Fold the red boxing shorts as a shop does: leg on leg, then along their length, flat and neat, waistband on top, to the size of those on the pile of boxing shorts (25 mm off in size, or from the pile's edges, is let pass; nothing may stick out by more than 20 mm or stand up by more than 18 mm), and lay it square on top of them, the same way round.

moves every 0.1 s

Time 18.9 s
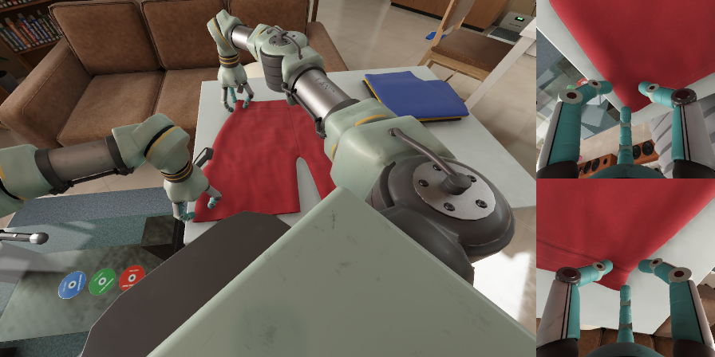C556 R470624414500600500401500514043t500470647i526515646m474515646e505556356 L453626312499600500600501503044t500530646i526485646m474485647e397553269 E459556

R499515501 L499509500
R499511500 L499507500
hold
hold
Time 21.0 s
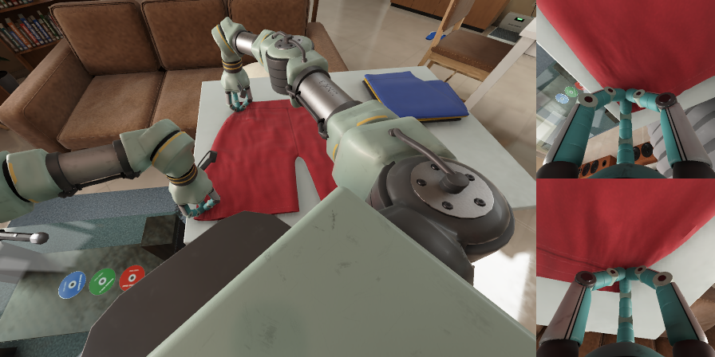C556 R471628414500600500401500514000t500492644i506504644m493504644e508559357 L455628313500600500600500504000t500508644i507496644m493496644e398556270 E459556

Rt500498501i502501501m499501501 Lm499499501
R500505500t500504498i493496496m507496496 Lt500496498i493504496m507504496
Rt500514492i481489487m519489487 L500504501t500486492i481511486m519511486
R501506500499500499500t500523484i471483474m529483474 Lt500477484i471517473m530517473
Rt500523483i471483472m529483472 Lt500476483i470517472m530517472
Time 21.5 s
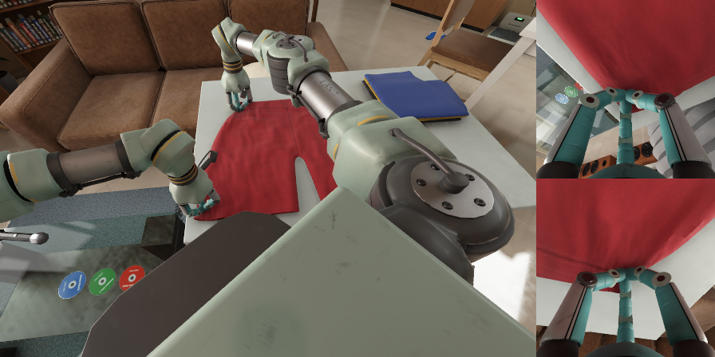C556 R472628414500600500401500514000t500494643i505503643m495503643e508559357 L456628313500600500600500504000t500506644i505497643m495497643e398556270 E459556

Rt500523483 Lt500477483
Rm529483473
R499504501 L499502500
R499503501 L499501500500500501500
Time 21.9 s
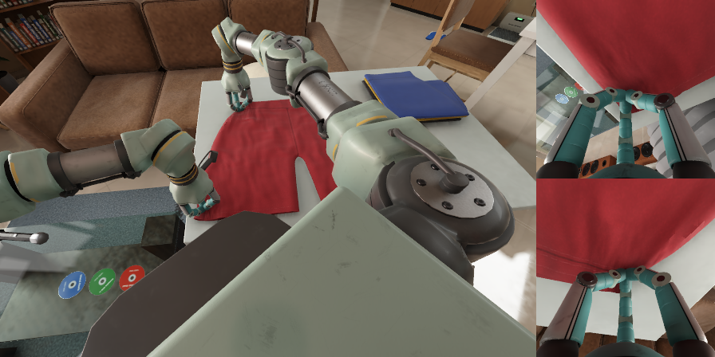C556 R472628414500600500401500514000t500494643i505503643m495503643e508559357 L456628313500600500600500504000t500506643i505497643m495497643e398556270 E459556

R499501501 L499498500
R500498501 L499495501
R500496501 L499492500
R500493500 L500490500
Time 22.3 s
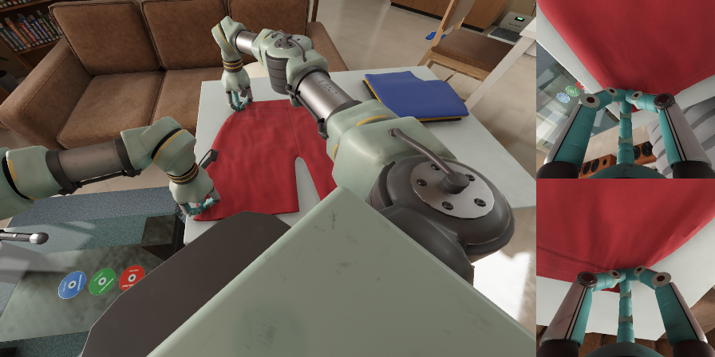C556 R472627414501600499401501514000t500494643i505503643m495503643e508558356 L456626312499600500600501503000t500506643i505497643m495497643e398554270 E459556

R500492500 L500490500
R500492500 L500490500t500503503i502498503m498499503
R499492501 L500490500t500502503i501499503m499499503
R499492501t500498504i501501504m499501504 L499490500t500501503i500500503m500500503
